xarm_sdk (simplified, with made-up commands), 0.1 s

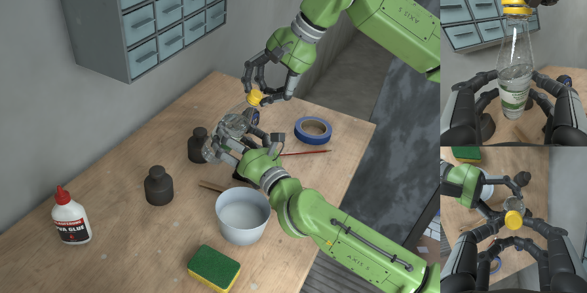R 609 303 1173, 29 31 -91, 83 40 40, 24, tips 19 -19 145, 18 21 145, -18 5 141, -18 -5 141. L 625 357 1070, 100 4 4, 5 -95 -31, 51, tips 18 35 147, 18 -32 146, -18 -32 146, -18 34 146. Camera 79 696 1581, 66 -37 -65, -47 -88 3
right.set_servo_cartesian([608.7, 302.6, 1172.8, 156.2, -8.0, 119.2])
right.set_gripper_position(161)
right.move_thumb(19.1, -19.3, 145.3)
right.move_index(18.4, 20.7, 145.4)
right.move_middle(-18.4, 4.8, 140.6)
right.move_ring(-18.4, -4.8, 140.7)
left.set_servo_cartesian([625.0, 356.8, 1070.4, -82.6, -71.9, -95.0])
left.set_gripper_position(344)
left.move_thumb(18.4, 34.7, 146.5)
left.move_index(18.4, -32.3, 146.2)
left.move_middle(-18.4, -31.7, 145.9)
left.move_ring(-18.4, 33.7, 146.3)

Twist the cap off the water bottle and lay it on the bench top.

right.set_servo_cartesian([610.3, 303.3, 1173.7, 155.6, -5.7, 124.5])
right.set_gripper_position(60)
right.move_thumb(18.7, 13.3, 127.5)
right.move_index(18.4, -24.4, 117.5)
right.move_middle(-18.4, -23.2, 121.8)
right.move_ring(-18.4, 23.3, 121.9)
left.set_servo_cartesian([625.0, 356.7, 1071.4, -82.4, -71.8, -95.3])
left.set_gripper_position(243)
left.move_thumb(18.4, 20.1, 143.4)
left.move_index(19.4, -15.6, 143.1)
left.move_middle(-18.4, -13.9, 141.7)
left.move_ring(-17.4, 14.9, 142.4)
